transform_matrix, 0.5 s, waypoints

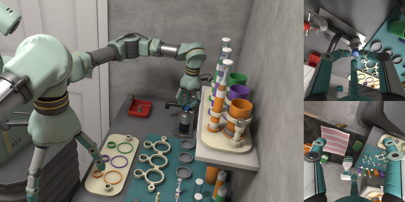R 360 -163 396, 0 0 -100, 0 100 0, 142, tips 0 -82 147, 71 41 147, -71 41 147. L 455 577 155, 0 0 -100, 95 -31 0, 23, tips 0 20 145, 16 -11 145, -16 -11 145. Base. Camera 669 -506 841, -28 80 -53, 93 37 7
right matrix: -1.000 0.002 -0.004 0.360 0.002 1.000 0.000 -0.163 0.004 0.000 -1.000 0.396; gripper: 0.142; thumb: 0.000 -0.082 0.147; index: 0.071 0.041 0.147; middle: -0.071 0.041 0.147
left matrix: 0.310 0.951 0.002 0.455 0.951 -0.310 0.001 0.577 0.001 0.001 -1.000 0.155; gripper: 0.023; thumb: 0.000 0.020 0.145; index: 0.016 -0.011 0.145; middle: -0.016 -0.011 0.145
base: 0.000 0.000 0.000

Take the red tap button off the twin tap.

right matrix: -1.000 0.002 -0.003 0.360 0.002 1.000 0.001 -0.162 0.003 0.001 -1.000 0.396
left matrix: 0.310 0.951 0.001 0.435 0.951 -0.310 0.001 0.690 0.001 0.000 -1.000 0.190; gripper: 0.033; thumb: 0.000 0.024 0.147; index: 0.021 -0.012 0.147; middle: -0.022 -0.012 0.147
